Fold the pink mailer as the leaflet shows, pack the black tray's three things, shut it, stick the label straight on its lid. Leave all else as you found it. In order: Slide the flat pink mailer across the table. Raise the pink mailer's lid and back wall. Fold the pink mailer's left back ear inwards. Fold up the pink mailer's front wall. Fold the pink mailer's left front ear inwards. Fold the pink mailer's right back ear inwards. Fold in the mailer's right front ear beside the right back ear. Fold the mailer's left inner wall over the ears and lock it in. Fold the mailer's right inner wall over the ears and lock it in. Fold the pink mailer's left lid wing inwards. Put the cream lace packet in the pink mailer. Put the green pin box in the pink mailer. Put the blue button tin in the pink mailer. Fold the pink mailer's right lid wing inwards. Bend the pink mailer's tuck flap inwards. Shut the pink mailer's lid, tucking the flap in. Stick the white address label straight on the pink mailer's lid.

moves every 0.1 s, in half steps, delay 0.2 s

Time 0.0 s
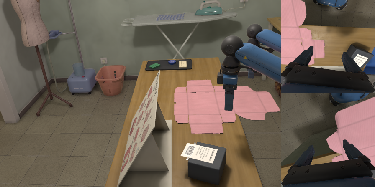C529 R631671586500600500474500403094e692631539 L572648482500600500474500403094e639613443

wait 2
B500499500
B501498501
B501497501
B502496501
B502495501
B502494501
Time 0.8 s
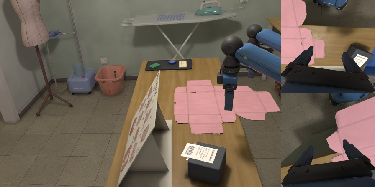C529 R631671587500600500475500403094e692631540 L572648482500600500474500403094e638613445

R500500500 B502493501
B503492502
B503492502
B503492502
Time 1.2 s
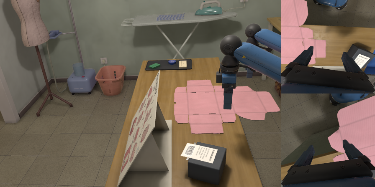C529 R630671589500600500475500403094e692631542 L572649484500600500475500403094e638613447

B504491502
B504490502
B504490502
B503491503
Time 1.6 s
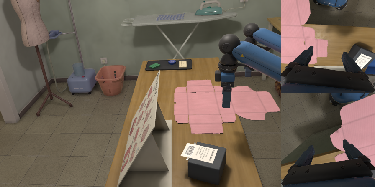C529 R629671593500600500476500403094e690631547 L571648488500600500475500403094e638613451

B503491503
B504490502
B504490502
B503491502
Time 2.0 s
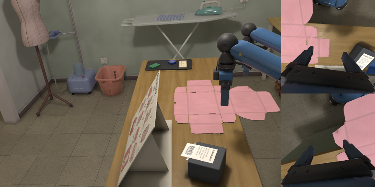C529 R627671597500600500476500403094e689631551 L570649491500600500476500403094e637613455

B503492502
B503492502
B503492502
B503493502
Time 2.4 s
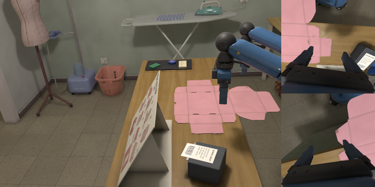C529 R626671601500600500477500403094e688631555 L570649495500600500477500403094e637613458

B503494501
B502495501
B501495501
L501498499 B501496501
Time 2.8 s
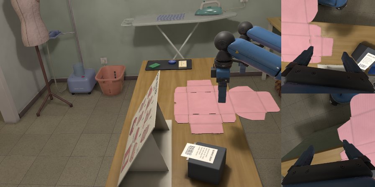C529 R625671604500600500477500403094e687631558 L569649497500600500477500403094e637613461

hold
B501499500
hold
hold
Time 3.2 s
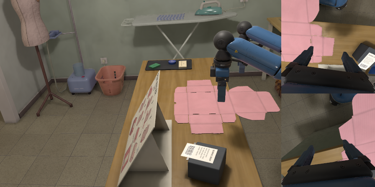C529 R624671605500600500478500403094e687631559 L569648498500600500477500403094e637613462

hold
hold
hold
hold
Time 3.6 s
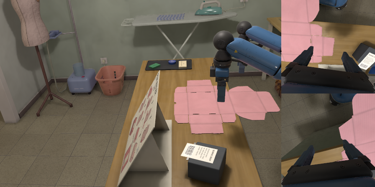C529 R624671605500600500478500403094e687631559 L569648498500600500477500403094e636613462

hold
hold
hold
hold
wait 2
